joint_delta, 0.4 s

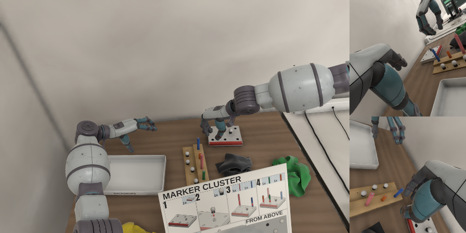R joints 102 38 -111 101 53 -39 48, 719 -45 163, 0 0 -100, 82 57 0, 26, tips 21 35 153, 30 81 155, 6 81 154. L joints 55 26 -16 55 96 -77 -83, 824 250 121, 16 -47 -87, -27 83 -49, 119, tips 21 14 152, 30 -130 154, 6 -130 154. Torso joints 530. Base. Camera 28 240 931, 73 -14 -66, -24 -97 -6

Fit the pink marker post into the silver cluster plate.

R478475518558428439592500t500500500i500500499m500500500 L499499499496500500497500t500500500m500500500 T501 B500500500
